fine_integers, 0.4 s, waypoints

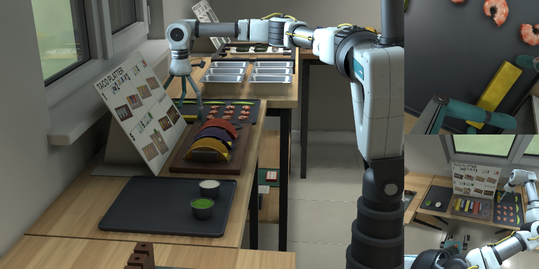R 572 -545 17, 0 0 -100, 14 99 0, 127, tips 0 53 154, 68 39 199, -68 39 199. Camera 385 1229 614, 6 -93 -36, -100 -5 -4
57216,-54498,1658,-2128,-31327,64,12675,0,5290,15440,6760,3924,19932,-6783,3905,19936

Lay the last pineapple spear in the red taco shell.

57220,-54491,1664,-2143,-31353,85,11782,0,5301,15425,6178,3550,20020,-6201,3594,20008
